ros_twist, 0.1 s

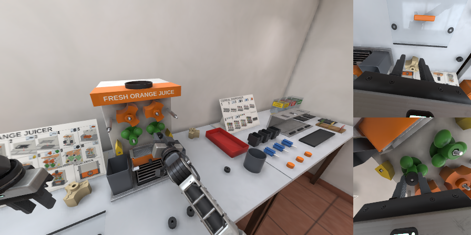R 586 28 240, 94 34 0, -32 89 34, 30. L 352 341 194, 15 1 -99, -15 99 -2, 36. Base. Camera 132 -9 542, 90 -8 -42, -9 -100 0

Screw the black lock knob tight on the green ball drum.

right_twist: {linear: {x: 0.000, y: 0.000, z: 0.000}, angular: {x: 0.00, y: 0.00, z: 0.00}}
right_gripper: {position: 0.045}
left_twist: {linear: {x: 0.000, y: 0.000, z: 0.000}, angular: {x: 0.00, y: 0.00, z: 0.00}}
left_gripper: {position: 0.036}
cmd_vel: {linear: {x: 0.000, y: 0.000}, angular: {z: 0.00}}
